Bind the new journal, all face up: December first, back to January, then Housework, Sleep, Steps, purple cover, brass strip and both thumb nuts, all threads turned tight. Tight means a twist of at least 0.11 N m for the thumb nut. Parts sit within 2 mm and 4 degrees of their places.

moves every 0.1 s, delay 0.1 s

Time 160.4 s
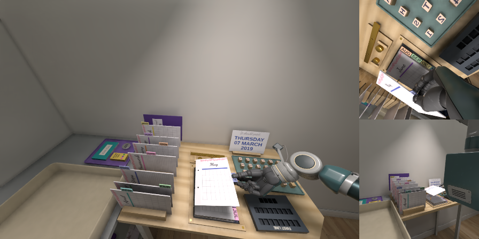C533 R553613319401510513510599496000t515541624i524554625m506554625r490543556l478542551e624562236

hold
R499508499503500502500
R500517499505499505500
R501522498505499506500t501523490m499490495
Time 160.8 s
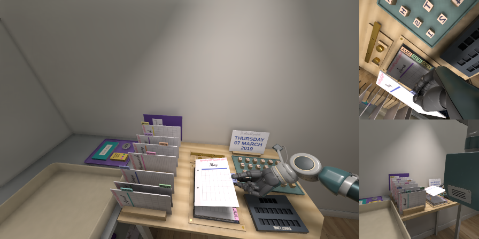C533 R554617319401505513505600500000t515541624i524554625m506554625r490543556l478542551e624562236

R501521499505499506500
R501519499503499505500
R501515499
R501510498
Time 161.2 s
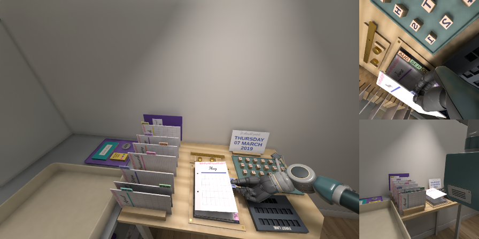C533 R554624319401499512499600504000t514541624i523554625m505554625r490543556l478542551e624564238

R502505498
R502503498
R502502499
hold
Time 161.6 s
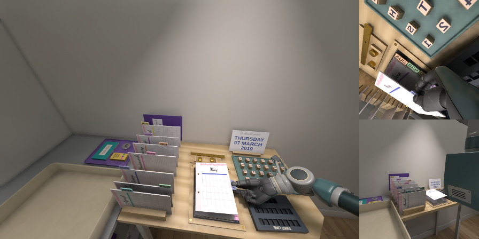C533 R555626318401499512500600504000t514541624i523554625m505554625r490543556l478542551e624565239

hold
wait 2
R499502499500500494500
R498505499499501489500
R498505499499503488500
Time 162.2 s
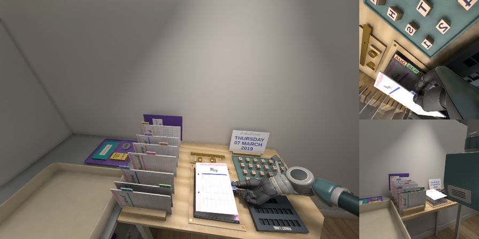C533 R555627318401505512505600503000t514541624i523554625m505554625r490543556l478542551e624564238

R499505499498504488500
R498505498497504485500
R497504499497503482500
R498502500498502487500
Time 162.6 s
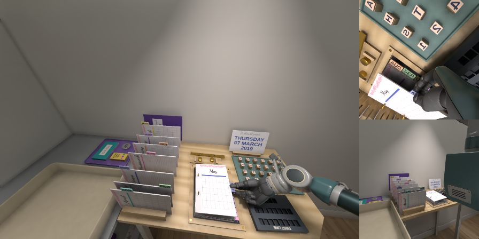C533 R555631318405525516525597499000t514542624i523554625m505554626r490543556l478542551e624564238

hold
hold
hold
R499499499500497500500t501511496i499494498m500494497
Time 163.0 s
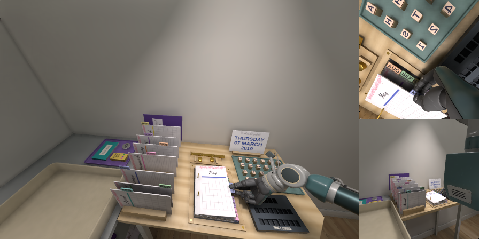C533 R555631319407533517533594498000t514542624i523555625m505554626r490543556l478542551e624564239

R499499500500494500500t499500500i500499500m500499500
R499500500500495497500t500499500i500501500m500501500
R499501500500498494500t500499500i500501500m500502500
R503498498500500495500t500499499i500502499m500502499
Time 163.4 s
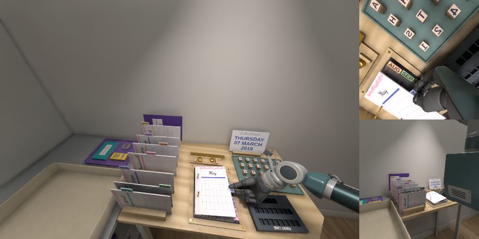C533 R555632318408536511537593499002t514540625i524557626m506556626r490543556l478542551e624565241

R509494498t500498500i500502500m500503500
R514495497t500492500i500507500m500505500r500499504l501498502
R515496497t501493500l500499503
R511491498i500503500r500497504l500498506
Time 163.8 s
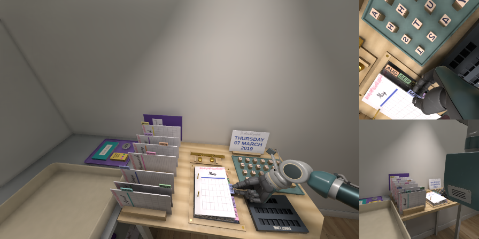C533 R561630318408538512538592499014t514533624i524563625m506561626r490542559l478541553e624563238

R504483499500499499500i500499500m501500500r500499505l500499504
R494478499503493494500r500499505
R484476499507486489500t500503500i500497500m500497499r500500505l501499503
R467473499509481486500i500499500m500498499
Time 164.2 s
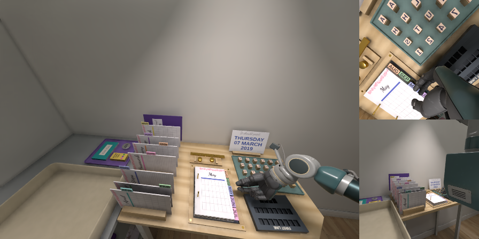C533 R558621317412547502547588511012t515534624i524561625m506560625r490540566l479539558e624562238

R451471498510479484500t501510498i499496499m500495498r500500499l501500501e496504533
R443470496510479484500t500501500i500498500m500499500r499500500l500500501e493502543
R441469494510480486500t501507498i499495499m500496499r500500499l500501499
R442468491510482487500t500496501i500500501m500501501r500500501l500500501
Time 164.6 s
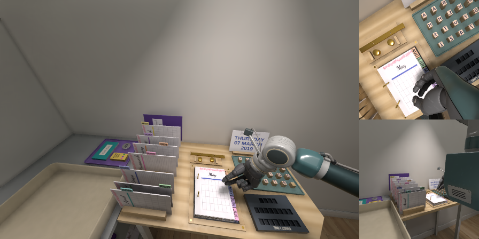C533 R538610315425564487557574535004t515539623i523558625m506557624r490540565l479539559e621563255

R443466490511482487500
R444466489511482487500i501501500
R444466488510482487500e460478563
R443467486511481487500
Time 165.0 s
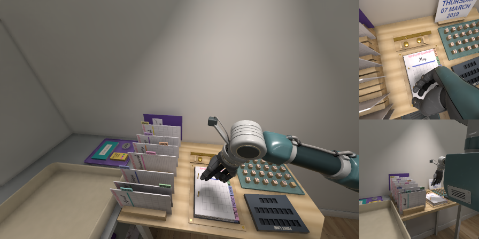C533 R513596310446582481557552564008t515535624i524558625m506558625r490540566l479539560e607558282

R442470484512480486500
R440476482513479485500
R437483482514478484500e421451540
R435493483515478484500e415444526
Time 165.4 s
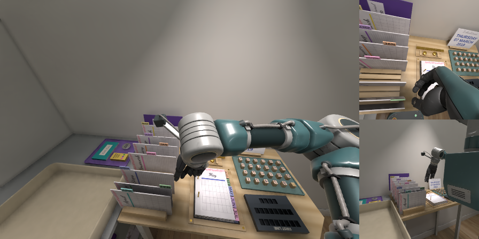C533 R492588304468593484544529585008t515535624i524558625m506558625r490540566l479539560e577541304

R437502485516478483500e412447513
R443510488515480484500e417466506
R451514492513482486500e428484501
R462514495510486489500e445494499
